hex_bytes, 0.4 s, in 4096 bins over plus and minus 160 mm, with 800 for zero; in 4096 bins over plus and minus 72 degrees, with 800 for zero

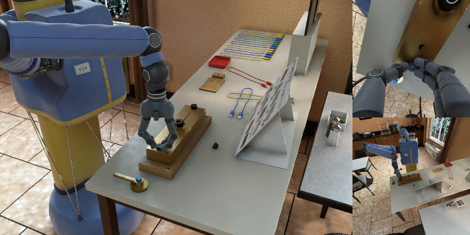R -69 708 988, 0 100 0, 100 0 -5, 13, tips 0 -19 177, 15 16 178, -15 18 177. Base. Camera 816, -1 52 85, 100 1 0

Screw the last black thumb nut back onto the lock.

8118028028047FBB9DFFF800800800800800800800800800800800800
